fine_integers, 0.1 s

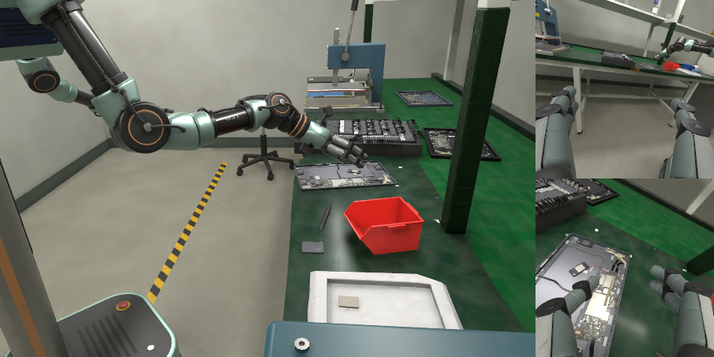R 639 -451 827, 66 -48 -58, -35 -88 32, 71, tips 0 -45 145, 12 43 147, -12 43 147. L 480 348 821, 51 -86 -9, -85 -51 14, 126, tips 0 75 145, 12 -74 147, -12 -74 147. Camera -78 -1029 1191, 56 72 -41, 78 -63 -4
63894,-45144,82680,24312,-2683,11062,7052,0,-4464,14546,1152,4298,14693,-1152,4297,14693,47992,34821,82070,17062,-8212,14323,12610,0,7515,14544,1152,-7410,14652,-1151,-7410,14652

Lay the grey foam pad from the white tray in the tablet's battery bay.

61236,-49358,84853,24535,-3550,11457,5558,0,-4021,14546,1152,3085,14693,-1151,3084,14693,47987,34792,82090,17067,-8225,14333,12610,0,7516,14543,1151,-7410,14652,-1152,-7410,14652
